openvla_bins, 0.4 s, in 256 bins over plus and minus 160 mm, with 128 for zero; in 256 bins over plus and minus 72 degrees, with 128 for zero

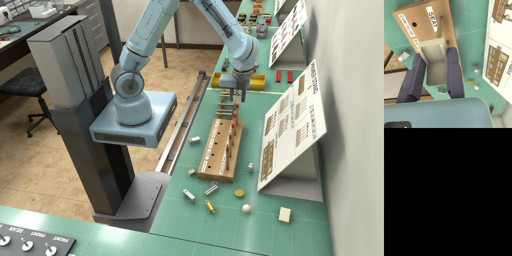R 180 -107 1075, 8 78 62, 97 10 -24, 29. Base. Camera 743, -7 -79 -61

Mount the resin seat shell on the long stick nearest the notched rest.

128 130 130 128 128 128 0 128 128 128
